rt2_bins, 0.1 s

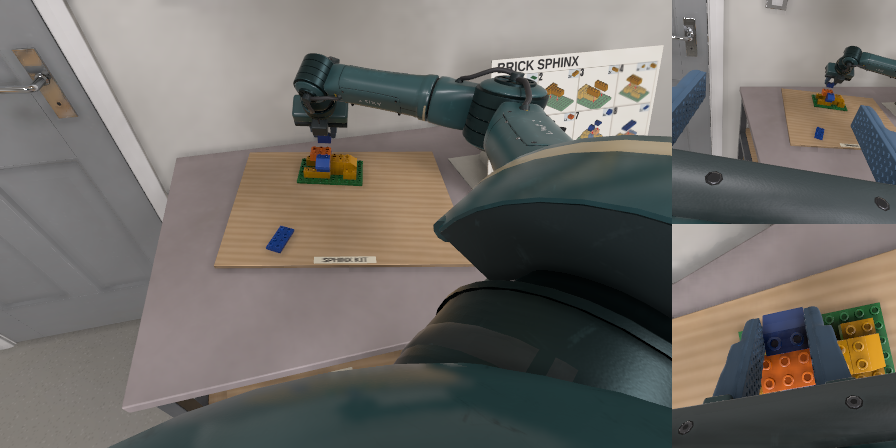R 587 -495 107, 39 -43 -82, -74 -67 0, 30. L 310 242 435, 65 -76 -7, -76 -65 -5, 110. Base. Head -44 47. Camera 87 -55 493, 50 -47 -73, -69 -72 0

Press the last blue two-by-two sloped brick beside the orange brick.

0 128 128 128 128 128 128 205 128 128 128 128 128 128 0 128 128 128 128 128
